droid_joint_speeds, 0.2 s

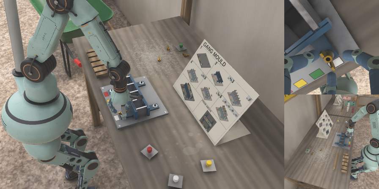R joints 46 16 128 12 31 107, 240 -267 51, 0 0 -100, -96 -29 0, 47, tips 0 -32 146, 26 15 146, -27 16 147. Torso joints 256. Base. Camera -124 -1120 1076, 35 62 -70, 87 -49 0

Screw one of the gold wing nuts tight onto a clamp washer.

[0.12, 0.06, -0.10, 0.02, 0.05, -0.17, 0.68, 0.000, 0.000, 0.000, 0.000, 0.000, 0.000, 0.000, 0.000, 0.000, 0.000, 0.000, 0.000, 0.00]
